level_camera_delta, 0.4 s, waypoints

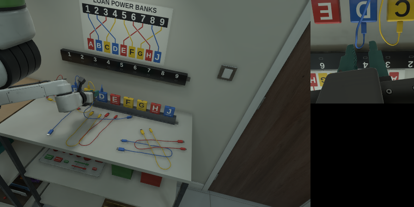R -270 528 783, 21 33 92, -97 15 17, 24. Base. Camera 1549, 7 58 81, 99 -13 0

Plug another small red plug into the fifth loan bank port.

R508494473457485450500 B500500500
